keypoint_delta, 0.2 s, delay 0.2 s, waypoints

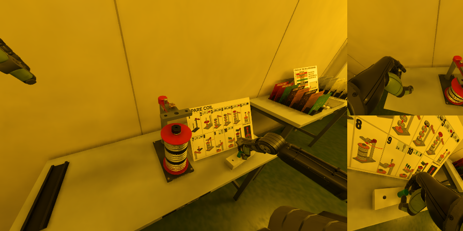R 366 528 411, 0 100 0, 11 0 99, 8, tips 18 29 107, 18 61 108, 6 43 74, -10 40 66, -21 39 60. L -228 37 182, 19 93 33, 75 8 -66, 29, tips 15 -16 125, 15 -77 125, 6 -43 74, -10 -41 66, -21 -39 60. Base. Head -23 34. Camera 587, 0 55 83, 100 0 0

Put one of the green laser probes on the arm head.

R500499500500501508498501491t501508496i502492496m500500497r500500497l500500497 L500500501503501496497500502t500500500i500500500m500500500r500500500l501500498 B500500500
